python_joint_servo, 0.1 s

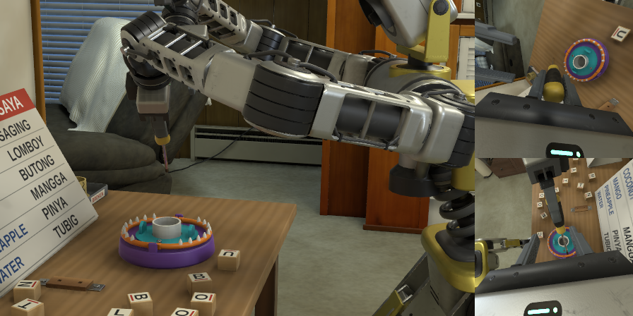R joints 101 39 -72 91 -60 76 -27, 466 -49 301, 5 68 -73, 100 -9 -2, 58. L joints 106 33 -90 85 131 -69 48, 479 20 252, -4 -66 -75, 0 75 -66, 31. Torso joints 309. Base. Camera 366 1322 522, -1 -97 -25, -100 1 1
right.servo_j([1.758, 0.678, -1.265, 1.581, -1.039, 1.329, -0.479])
right.gripper.move(0.058)
left.servo_j([1.850, 0.584, -1.570, 1.477, 2.282, -1.200, 0.842])
left.gripper.move(0.031)
torso.move(0.309)
base.move(0.000, 0.000, 0.000)

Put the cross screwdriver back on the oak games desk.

right.servo_j([1.731, 0.632, -1.233, 1.462, -0.994, 1.379, -0.639])
left.servo_j([1.850, 0.585, -1.570, 1.481, 2.281, -1.198, 0.846])
left.gripper.move(0.022)
